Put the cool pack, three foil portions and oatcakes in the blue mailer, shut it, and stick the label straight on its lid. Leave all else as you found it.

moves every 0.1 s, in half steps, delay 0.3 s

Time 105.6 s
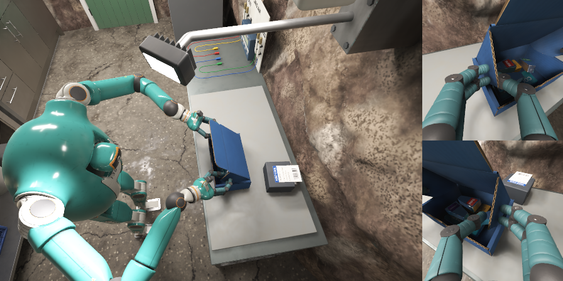C559 R510717336573543554559500420020t500481645i512521647m488517647e433686238 L502720391585541469465500406001t500507646i512487647m488489644e402709463

R464476496509504512500
R475472499517508523500
R484468502526510533500t500497500
R487464505532512540500e503464495
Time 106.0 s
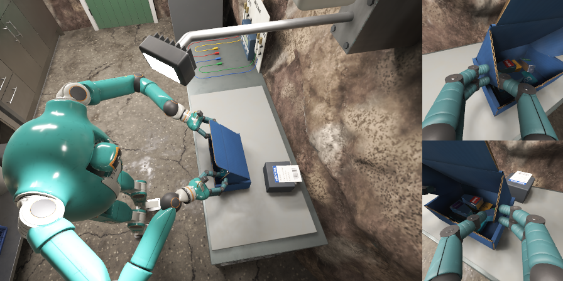C559 R505715335572543554559501420022t500480645i512519647m488519647e431686236 L502720391585541468465500406002t500507645i512487647m488488645e402708463

R484462504532514542500m500501500
R481464506532514542500
R477464507532512542500
R477464505532512542500
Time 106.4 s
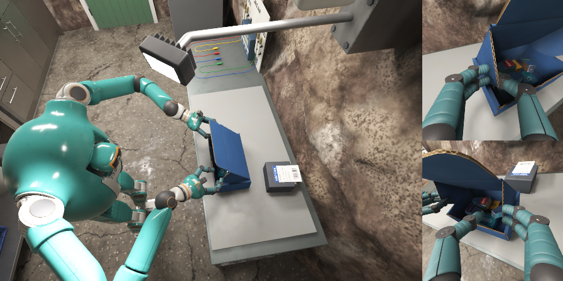C559 R500708336566549557550528418033t500474645i512525647m488524647e431680234 L502720391585541468465500406002t500507645i512487647m488488645e402708463

R477466505532514542500
R477466507532514542500
R477468509532512542500
R482468510532512542500
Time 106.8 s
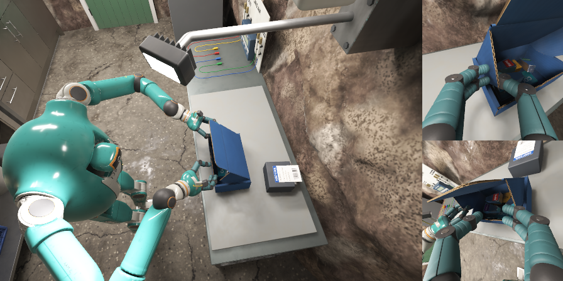C559 R496701337557553563532556423034t500474645i512525647m488525647e430676233 L502720391585541468465500406002t500507645i512487647m488488645e402709463

R486470511532514542500
R491470512532514542500
R495472513532514542500
R503472514532514542500
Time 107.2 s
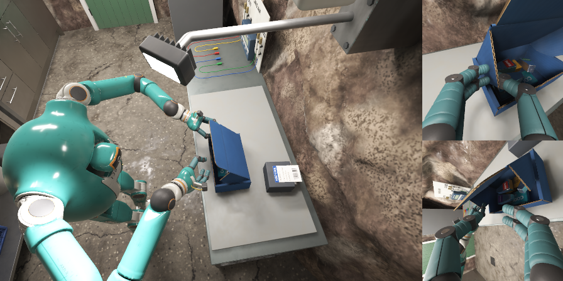C559 R490693340545553571499580441034t500474645i512525647m488525647e429674232 L502720391585541468465500406002t500507645i512487647m488488645e402709463

R511474514532512542500
R520476514532512540500
R526476515531512538500
R526480515526512531500
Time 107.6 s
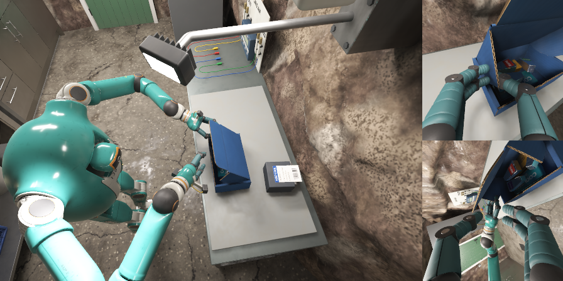C559 R488687342538549578471587460034t500474645i512525647m488525647e430676233 L502720391585541468465500406002t500507645i512487647m488488645e402709463

R521486510517508523500
R513492505511504514500
hold
hold
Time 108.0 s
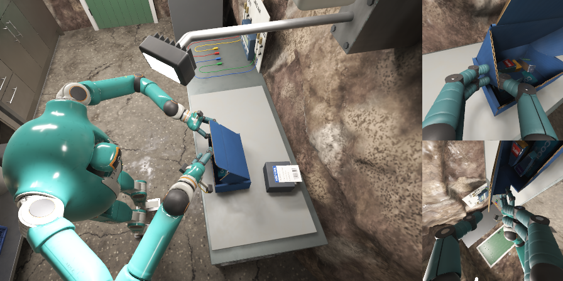C559 R493681346532540586441580485034t500474645i512525647m488525647e433679237 L502720391585541468465500406002t500507645i512487647m488488645e402709463

hold
R506508509500506500500t500502500i500498500m500498500 Lt500488494i500517494m500503499
R515518519500510500500t500506499i500495499m500495499 Lt500485493i500519493m500505498
R520526524500508500500t500505500i500495500m500495500e512500516 Lm500505498
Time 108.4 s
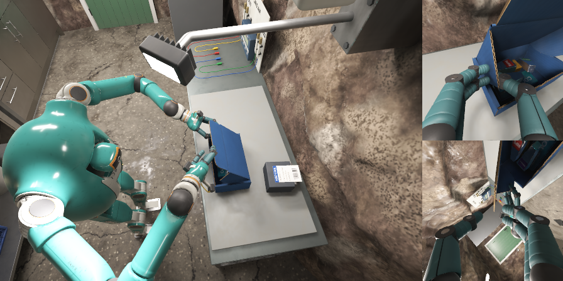C559 R495680347531537588436576490034t500474645i512525647m488525647e434680238 L502720391585541468465500406002t500507646i512487647m488488645e402709463

R525532519t500504500i500495500m500495500 Li500518493
R524530515t500504500i500496500m500496500 Lt500485492
R519526512t500504500i500495500m500496500 Lt500489494i500514495
R512514508t500504500i500495500m500495500 Lt500496499i500505499m500501500
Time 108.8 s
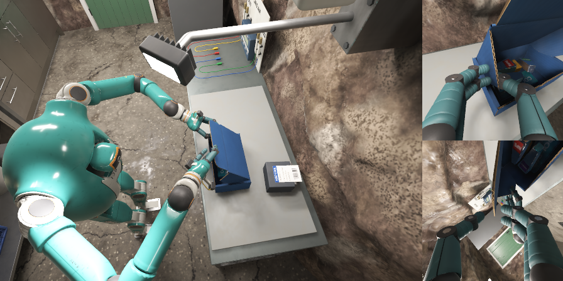C559 R497683350535537586436576493027t500478645i512522646m488522646e436680240 L502720391585541468465500406000t500507646i512487647m488491643e402709463

R505506503t500504500i500495500 L500504498t500501500i500499500m500499500
R502502500t500504500i500495500m500496500 Lt500502500i500498500m500498500
Rt500504500i500495500m500495500 L498504498t500503499i500496500m500496500
Rt500504500i500495500 L487498497t500504500i500496500m500495500
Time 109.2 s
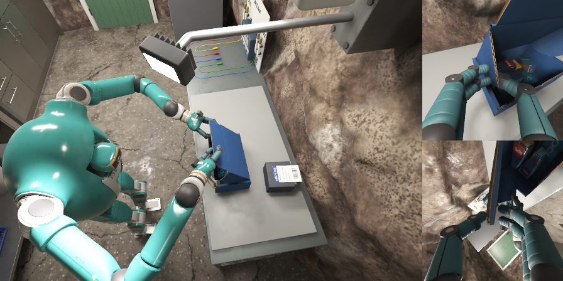C559 R501688353535537586436576493019t500482645i512517646m488518646e438683244 L502720391585541469465500406000t500507646i512487647m488491643e402709463

R500500500500500498500t500499500i500495500m500495500 L475490498t500508500m500493502
R498502500499500496500i500495500m500495500 L468484505500502502500i500498499
R496504501501500494500t500498500i500495500m500495500 L468482513503504503500i500501499m500497502
R494506499501500485500i500496500m500495500 L475480532506510507500i500503500m500501502
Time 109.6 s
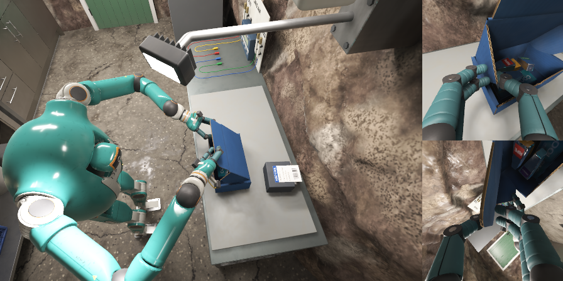C559 R502688353535537586436576493008t500486645i512511647m488512646e438683244 L501721390585542468464500407007t500510645i512483647m488488644e401708464

R494508499501500479500t500502499i500499499m500499499 L486478548509516510500i500503500
R492510500502500475500t500508497i500496497m500496497 L502476555509518514500
R490512500504498472500t500512495i500493496m500494496 L517474549509518514500m500501500
R489516498504498472500t500509496i500494497m500496498 L536472533511518514500
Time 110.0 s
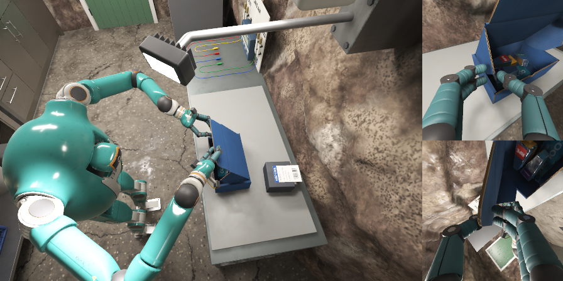C559 R501689353538535586440580494005t500484645i512506647m488507647e437684243 L494717393582545466461501408016t500516646i512482646m488483646e398703469

R489518498504500470500t500507497 L553472519512520516500
R489522498503500469500t500508497i500492497m500498500 L565474506510520516500
R489526498503500467500t500510496i500491496m500497499 L569474497509520514500
R492532500502500465500t500512495i500490495m500496498 L567476489511520514500
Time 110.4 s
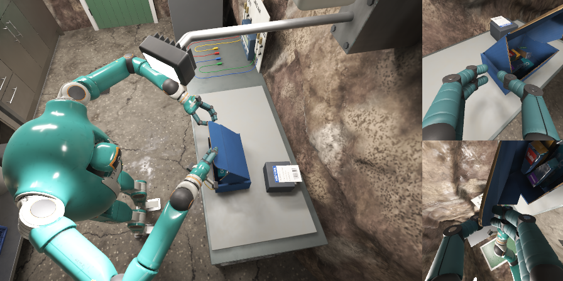C559 R499691353543525587457590495000t500487644i512506646m488502643e434688240 L497712403572556459449504414015t500516646i512484647m488485647e398686475

R496536499504500462500t500514494i500489495m500496498 L559478480511520514500
R500540500504500462500 L545486463512518516500
R506544501502500463500m500498499 L534492449512518516500
R511544502502500463500 L525494437511518514500
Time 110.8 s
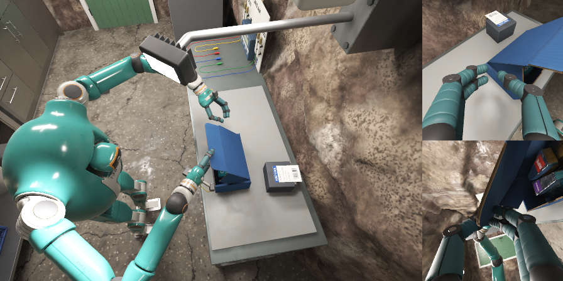C559 R497695353548511587481598498000t500486645i512506645m488500643e429697239 L511706403559566454437504423015t500516646i512484647m488485647e412680466

R517544502502500463500 L517498430511518514500
R519538504502500465500 L513500431511516512500
R521534501502502465500 L509500441509516510500
R519530502503502469500e505522523 L500506457506510509500
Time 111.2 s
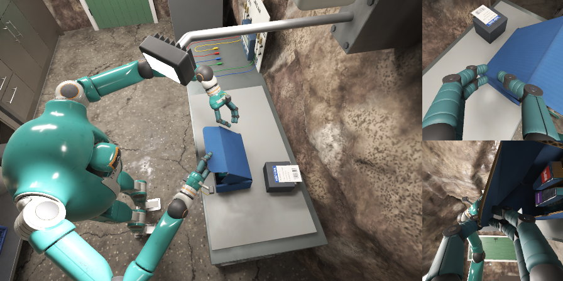C559 R496702352548495587509600501000t500486645i512505645m488499642e426705239 L518704393544576453426502433015t500516646i512484647m488485647e425674450

R517522502501500475500t500510496i500493497e505518521 L492512475503506505500
R509514502500500490500t500503499i500497499m500499500e502510510 L486516491502502502500
R500508500497502507500t500499500i500501500m500501500 L483516498
R494504499497502521500t500498500i500502500m500502500 L490512500
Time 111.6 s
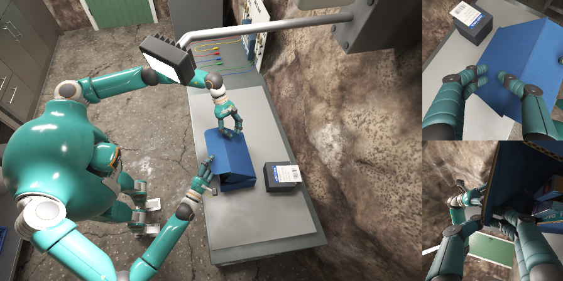C559 R499707353545480587534594504000t500487644i512505645m488500643e427708243 L520704380533583454419500442015t500516646i512484647m488485647e433670436

R492496500497502531500t500497500i500504500m500504500
R489494498496502536500t500497500i500505500m500505501 L500502502
R485492497496500536500t500488500i500517501m500519503
R485490499496500538500t500479499i500523501m500526503
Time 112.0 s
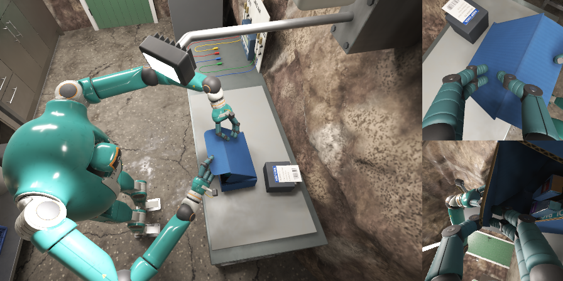C559 R498709353545481587533594503002t500484645i512505645m488501643e427709243 L517707379532583455418500442014t500516645i512484647m488485647e432672438

R487488499496500538500t500478499m500524503
R490490500496500538500t500482498i500513500m500516501
R492496500496500538500t500496500
R492504500496500536500t500506501e507480496
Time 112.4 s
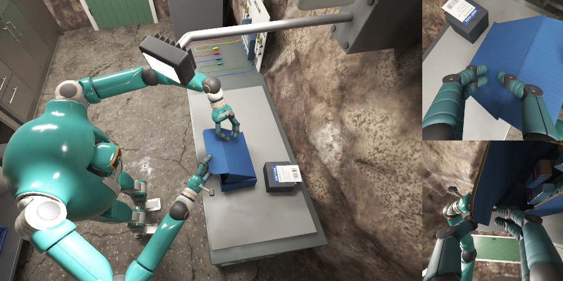C559 R496708352548494587510599501020t500476646i512514646m488510645e425708239 L517707379532583454418500442014t500516646i512484647m488485647e432672438

R494510499496500536500t500510501e509474496
R496518499496500538500t500508501e512474497
R498524498496500538500t500506500e512476499
R502526498494500538500t500505500e515478503
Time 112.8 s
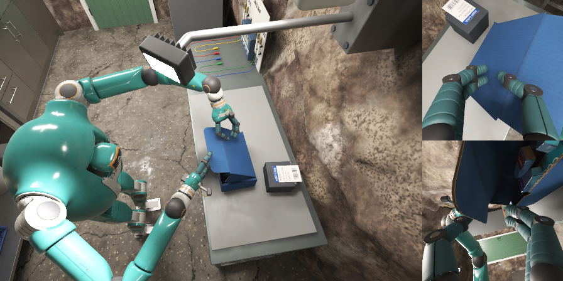C559 R494707352547512587479598498055t500459645i512531646m488531646e425705238 L517707379532583454418500442014t500516646i512484647m488485647e432672438

R504522499494500536500t500505500e516478507 L500500500
R504524501495500532500e514484509 L498502498
R506524501498502525500t500504500e510492510 L496502499
R508526500499502521500 L492506500
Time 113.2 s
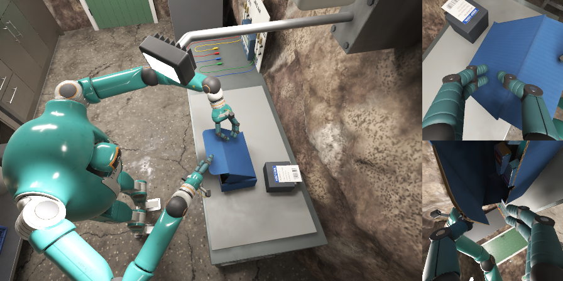C559 R493711352543525587456590495049t500465646i512531646m488531646e428700238 L517708379532583454418500442014t500516646i512484647m488485647e432672438

R508528500498500517500 L488510501
R506528501499500513500 L485512499
R502526502498500509500t500500499 L485512497
R500526500497500507500t500499500 L485512497
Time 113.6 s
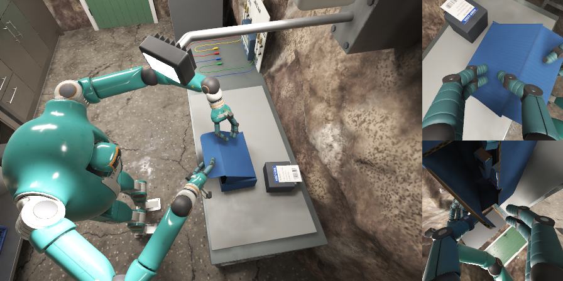C559 R493716352536536586438578494045t500469646i512531646m488531646e430698240 L516708379532583454418500442014t500516646i512484647m488485647e431673439

R498522500499500506500t500498500 L485512499
R500514500t500497500 L492508500
hold
Rt500497500
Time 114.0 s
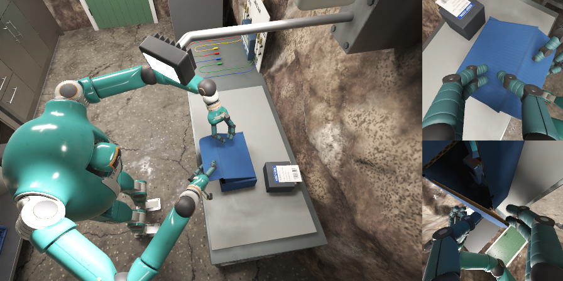C559 R494722352533541585431572492043t500471645i512531646m488531646e431699242 L512711378532583455418500442014t500516646i512484647m488485647e430674442

Rt500497501
hold
hold
hold
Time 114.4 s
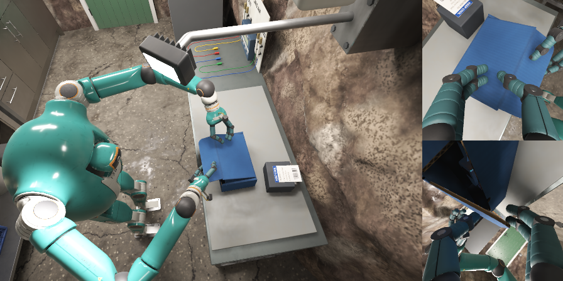C559 R493723352532541585430571492046t500468645i512531646m488531646e430700242 L511711378532583454418500442014t500516646i512484647m488485647e429675443

R508502500500498500500 L511504502500496500500
R516502498500496500500 L519506502500490500500
R520502498500496500500 L518506500500488500500
R520500498500496500500 L516506500500490498500
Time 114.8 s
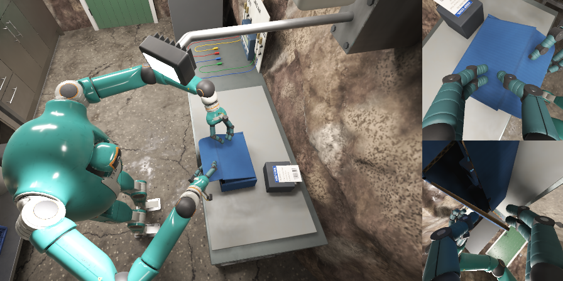C559 R494723352532541585430571493048t500466645i512531646m488531646e430700242 L511712378532583454418500442014t500516646i512484647m488485647e429675443

R518500498500496502500
R520502498500496502500t500500501 L504502501500498500500
R520502498500496500500t500501500
R518502498500496500500
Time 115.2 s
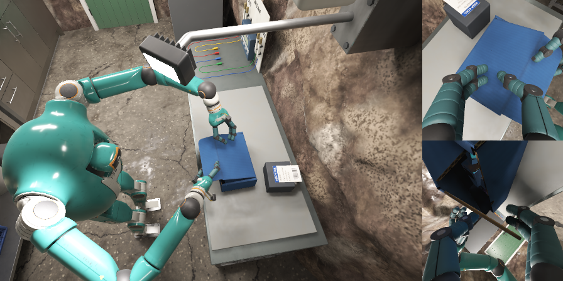C559 R497723352530541586430571490048t500466646i512531646m488531646e431702244 L514713378535583457423500437014t500516646i512484647m488485647e430675442

R510500500t500502500
Rt500502500
hold
hold
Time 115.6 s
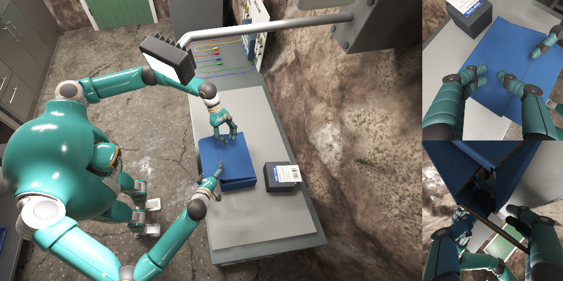C559 R500723351527540587430571489048t500466646i512531646m488531646e433703246 L515713379536583457423500436014t500516646i512484647m488485647e430675441

R502502500m500499501
hold
Rt500502499
L502502500
Rt500503499m500498500
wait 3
R502506502500498500500m500497499 L505496503
R505508503 L507494505
R503512503498498500500 L503498503
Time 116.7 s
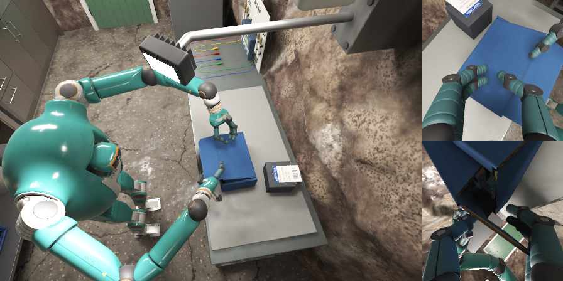C559 R501723351527540588430571489048t500467645i512531646m488533647e433703247 L515713378536583457423500436014t500516646i512484647m488485647e430675441

R498514502t500504500 L496506501
R494514501 L492514500
R492510502 L489516498
R488506501 L487518499
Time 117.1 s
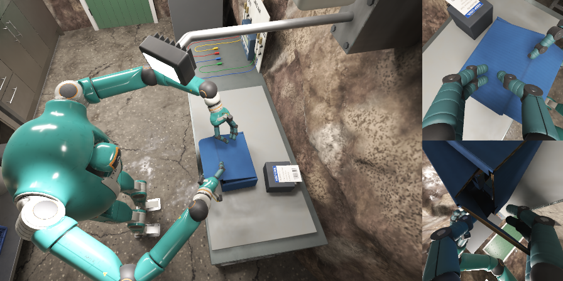C559 R501725351526541588431571488048t500466645i512531646m488531646e433704247 L515712379536583457423500436014t500516646i512484647m488485647e430675441

R484504500t500504499 L487518499
R477502497m500500501 L487520499
R474498494t500504499m500501500 L487520499
R480494484 L489522498
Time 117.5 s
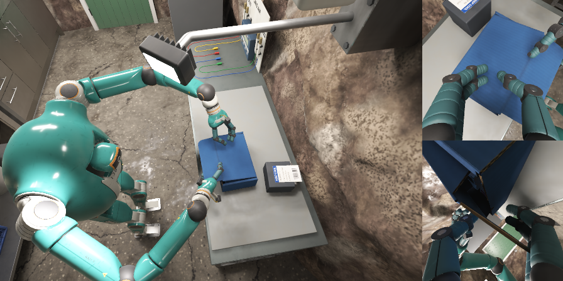C559 R499726351526541588431571488047t500467646i512531646m488530646e432704246 L513716379536583457423500436014t500516646i512484647m488485647e429677443

R490486474t500501500m500501500 L489522498
R492478463t500498500 L491524498
R489474453 L491526498
R489472451t500497500 L492528500
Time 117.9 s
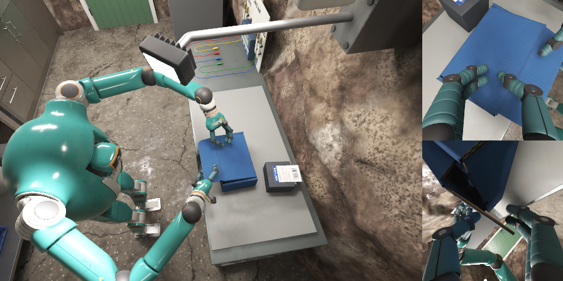C559 R495725349526541587431571487044t500470645i512531646m488531646e430703243 L511720378536583457423500436014t500516646i512484647m488485647e428679445

R490472455 L492528500m500501500
R494478464 L494524501
R497484476i500498500 L494522501
R499492488i500497500 L496518501m500503500
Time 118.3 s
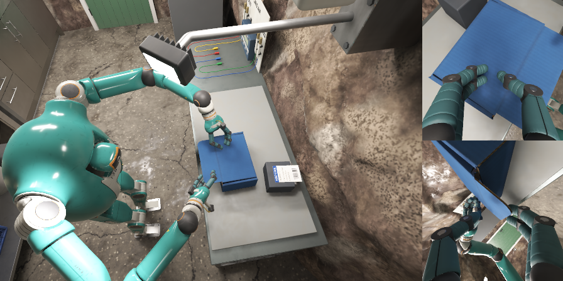C559 R493721340526541587431571487047t500469645i512532646m488533647e425700236 L509724378536582457423500436015t500516646i512484647m488483647e427681446

Ri500497500
R500500500i500499500
Lm500503500
R498496498t500503501i500496500m500496500 Lm500504500
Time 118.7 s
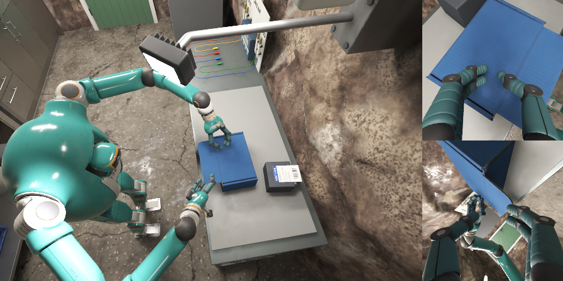C559 R492717335526541588431571487047t500468645i512532647m488532647e422698232 L509725378537582457423501436016t500516646i512484647m488483647e426682447

R480488492502500491500t500504501i500495500m500495500
R460476487504500483500i500495500m500495500 L496514501
R451454491507500468500t500501500i500499500m500499500 L498500500501498506500
R456436506509500457500t500506498i500496499m500496499 L504484501
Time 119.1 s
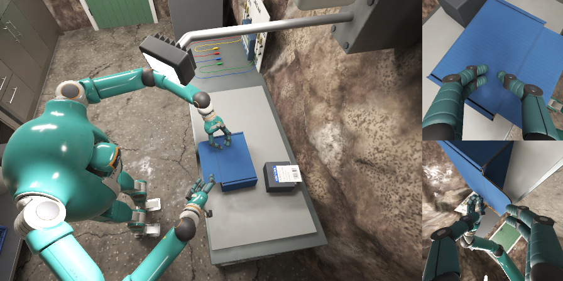C559 R491717334526541588431571487045t500469645i512530647m488530647e422698232 L509725378537582457423501436015t500516646i512484647m488483646e426682447

R489430533509500457500t500503500i500498500m500498500 L511470504501500504500m500503500
R525432556508500461500t500507499i500495499m500495499 L517458504501500504500m500501500
R533448556505500470500t500511497i500491498m500491498 L526458504m500499500
R525466539504500481500t500499500i500501500m500500501 L534454505m500498500
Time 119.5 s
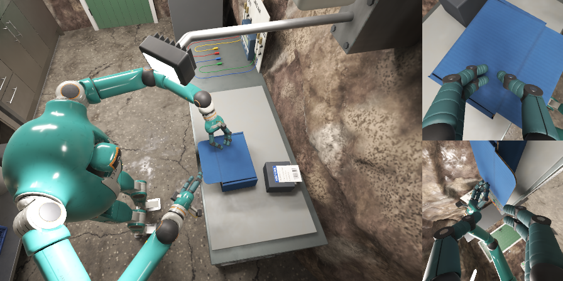C559 R482706334535529589451587491036t500473645i512526646m488526646e414696224 L510723378536583458423500436014t500516646i512484647m488487646e427681446

R512486518502500491500t500496501i500503501m500502501 L538454506
L543456507m500498500
R500502500 L540466505
L536476504
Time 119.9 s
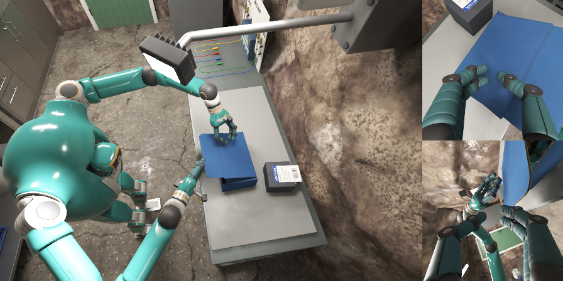C559 R488696344540518590469595495025t500479644i512521645m488522646e422696230 L516713380534584458424499436014t500516646i512484647m488486646e430675441

L521488503
hold
hold
hold
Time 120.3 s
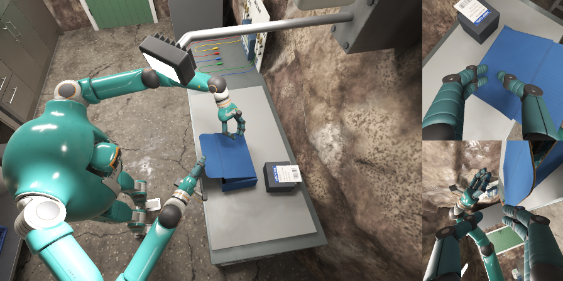C559 R488696344540518590469595495033t500474645i512525647m488524647e422696231 L524706381534584458424499436015t500516646i512484647m488485646e434670432

hold
L500502500498500500500
R502502500
hold
